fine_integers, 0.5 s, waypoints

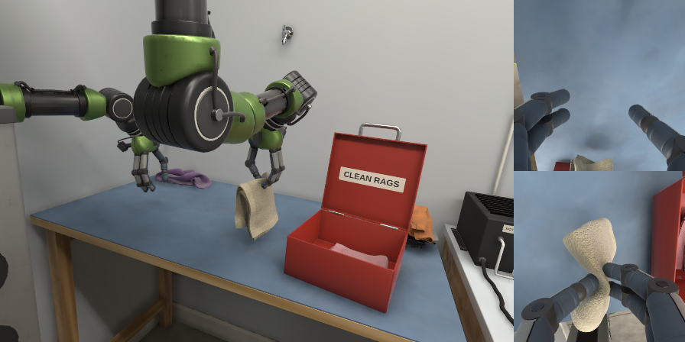R 455 -198 173, 6 0 -100, -13 -99 -1, 3, tips 0 -8 145, 12 12 146, -12 12 147. L 408 107 126, 10 -25 -96, 99 14 7, 64, tips 0 41 146, 12 -40 147, -12 -40 147. Base. Camera -257 -481 397, 89 38 -25, 41 -91 7
45506,-19770,17349,-31258,2124,-997,305,0,-824,14483,1152,1193,14630,-1152,1189,14659,40846,10716,12622,19105,21771,-1741,6368,0,4110,14568,1151,-3985,14666,-1151,-3951,14660,0,0,0

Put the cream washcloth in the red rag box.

43038,-38277,13206,-30770,1960,-1333,0,0,1613,13064,1151,-692,13779,-1152,-841,13718,40844,10714,12623,19103,21769,-1743,6402,0,4087,14591,1152,-3990,14659,-1152,-3988,14663,-9,9,2
